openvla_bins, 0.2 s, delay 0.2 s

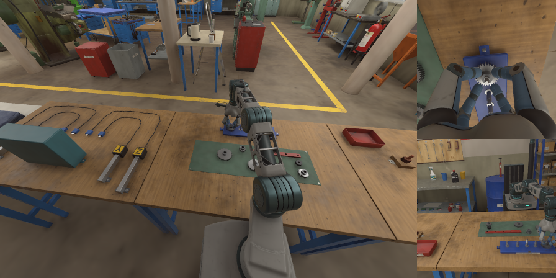R 149 -98 959, 1 68 74, 85 -39 35, 35, tips 0 -27 157, 28 0 156, 0 27 157, -26 0 157. Base. Camera 697, 0 -67 -74

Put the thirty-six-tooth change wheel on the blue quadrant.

138 147 105 129 125 126 63 128 128 128 128 128 128 128 128 128 128 128 128 128 128 128
